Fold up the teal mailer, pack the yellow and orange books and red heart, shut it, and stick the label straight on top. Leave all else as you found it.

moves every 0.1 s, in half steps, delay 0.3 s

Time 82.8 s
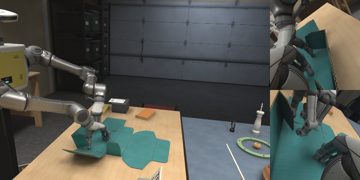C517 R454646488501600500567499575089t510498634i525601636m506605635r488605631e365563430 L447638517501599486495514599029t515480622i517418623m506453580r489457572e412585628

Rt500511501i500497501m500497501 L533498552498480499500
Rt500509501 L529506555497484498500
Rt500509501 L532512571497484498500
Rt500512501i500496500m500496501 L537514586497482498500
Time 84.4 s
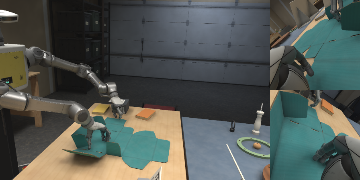C517 R454646488501600500567499575087t510499634i525600636m506605635r488605631e365564430 L475648568511598482449521583029t515481622i517418623m506453580r489457572e397585659

Rt500508501 L498500489
Rt500512501i500497500m500497500
Rt500512501
Rt500509501i500499501m500498501 L496502495t501496500
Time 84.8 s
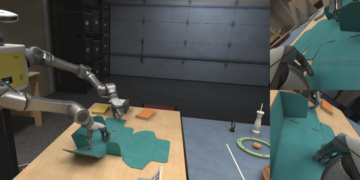C517 R454646488501600501566499575087t510499634i525600636m506604635r488605631e365564430 L475648566511598483449521584031t514482622i517418623m506453580r489457572e397587658

Rt500506500i500501500m500499500 L496500495
Rt500505501m500499501 L495494490t501495500
Rt500508501i500499500 L495488485
Rt500507501i500501500 L495482485t501494500
Rt500506501 L494476487t502492499
L494470484t502491499
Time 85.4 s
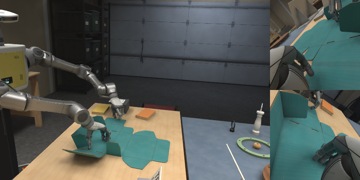C517 R454646488501600501566499575087t510498634i525599636m506604635r488605631e365564430 L475647565511598483449520584032t514484623i517418623m506453580r489457572e397587657

Rt500505501i500502500 L493468481t502490498
Rt500506500 L495478482t502489498
Rt500508500i500501500m500499500 Lt502488498
Rt500510500i500499500m500498500 Lt502487498
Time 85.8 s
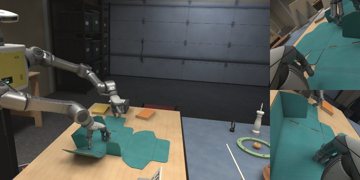C517 R454646488501600501566499575087t510498634i525599636m506604635r488605631e365564430 L474642564511598483449520584033t514485623i517418623m506453580r489457572e398585658

Rt500509501 Lt502487498
Rt500506501i500501500 L498498489t503486498
Rt500505501i500502500m500499501 L495484482t503485498
Rt500504501 L493472474
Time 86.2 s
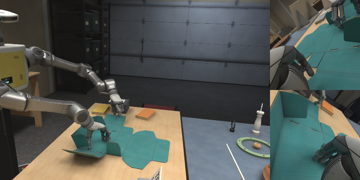C517 R454646488501600501566498575087t510498633i525599636m506604635r488605631e365564430 L474640563511598483449520584033t514484622i517418623m506453580r489457572e398584658

Rt500503501i500503500 L493466467t503485498
L495470468
Rt500502500 L501474496t502487499
Rt500504500 L508480529t502491500
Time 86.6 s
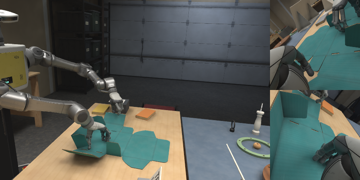C517 R454646488501600501566498575087t510498634i525599636m506604635r488605631e365564430 L473636561511598483449520584029t515481621i517418623m506453580r489457572e399583658

Rt500508501i500499500m500497501 L512498551t501496500
Rt500507501i500500499m500498501 L515522555t500501501
Rt500505501i500501500 L511548543t499508501
Rt500504501 L506560523t498510501
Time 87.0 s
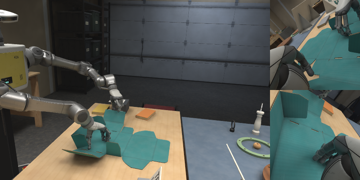C517 R454646488501600501566498575088t510498634i525600636m506604635r488605631e365564430 L474631563511598483449521584018t517469621i517418623m506453580r489457572e399580659

Rt500503500i500502500 L498558499t499509501
Rm500499500 L494546480
Rt500505501i500501500 L491528463e506524476
Rt500505501 L491512456
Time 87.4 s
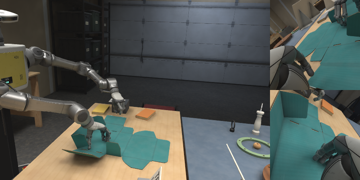C517 R454646488502600501566499575088t510498634i525600636m506604635r488605631e365564430 L476641571511598482449521584025t515477622i517418623m506453580r489457572e397582662

Rt500504501i500501500 L495490456504500501500
Ri500502500 L498478463505500503500
Rt500503500 L500480478505500503500
Rt500502500
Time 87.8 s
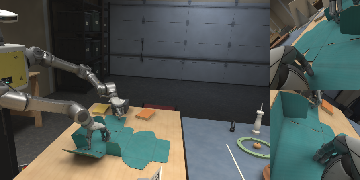C517 R454646488501600501566499575088t510498634i525601636m506604635r488605631e365564430 L474646564510598483449520584028t515480622i517418623m506453580r489457572e397587657

hold
L499500497
L498500496500502500500t501497499i500501500
L494498494500514500500t501494500i500505500
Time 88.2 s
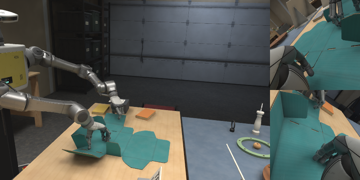C517 R454646488501600501566499575088t510498634i524600636m506604635r488605631e365564430 L474643560509599485449517584030t514482622i517418623m506453580r489457572e400586654

L491492492500526500500
L488484490500532500500t500501500i501505500
L487478487500536500500i501505500
L486476484500538500500
L485476483500538500500t500501500i500504500
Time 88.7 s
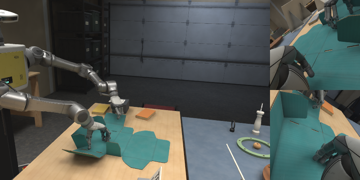C517 R454646488501600501566499575088t510498634i524600636m506604635r488605631e365564430 L473643560507599485458517589025t515479622i517422623m506453580r489457572e402583654

L486478481500536500500i500504500
L486484481499534502500i500504500
L492492497496522502500i500505500
L497502512492508502500i500505500
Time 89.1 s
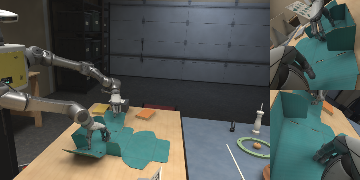C517 R454646488501600501566499575088t510498634i525600636m506604635r488605631e365564430 L470638557504598483483518597026t514482622i518427623m506453580r489457572e405578651

L500504514i500505500
Li500505500
Li501505500
Li501505500
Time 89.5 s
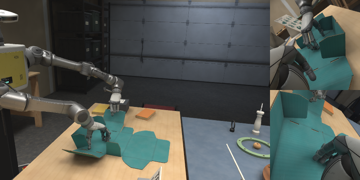C517 R454646488501600501566499575088t510498634i525601636m506604635r488605631e365564430 L468637556501598479499521598024t514482622i518431624m506453580r489457572e406580648

Li501505500
Li500505500
Li500505500
Li500505500
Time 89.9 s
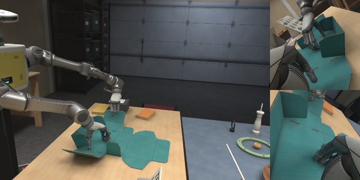C517 R454646488501600501566499575088t510498634i525601636m506604635r488605631e365564430 L468637556500598478499522598021t514482622i519436624m507453580r489457572e406580649

Lt501494499i501503498r500500499
L499496497t501484497i502511493m500500498r500500497
L497484491507500500500t502474493i504519485m500500496e513480492
L495468482514500500500t502470490i505522482r500500497e518466488
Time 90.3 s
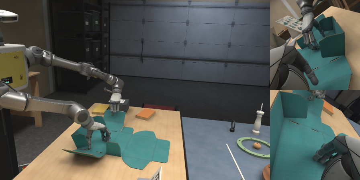C517 R454646488501600501566499575088t510498634i524601636m506604635r488605631e365564430 L468637557500598478499522598019t514482622i519442624m507453580r489457572e406580649

L494456472519500500500t501478493i503514489m500500497r500500497e524458478
L493452467523500501500t502473491i504520486m500500497r500500497e529454466
L491450459526500500500t502474491i504521486m500500497r500500497e531454456
L489452450529500500500t502473490i505522484m500500497r500499497e535450442
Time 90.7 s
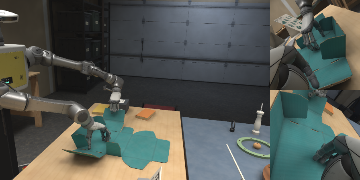C517 R454646488501600501566499575088t510498633i524600636m506604635r488605631e365564430 L468634555500599483499517599000t517469620i522452617m507453576r489457569e407576648

L488456445532500499500t502473488i505522481m500500497r500499497e535452432
L489460447529500500500t503473488i506522480m500500497r500499497
L493474467519500500500t503473488i506523479m500500497r500499497
L498486489t502474488m500499497
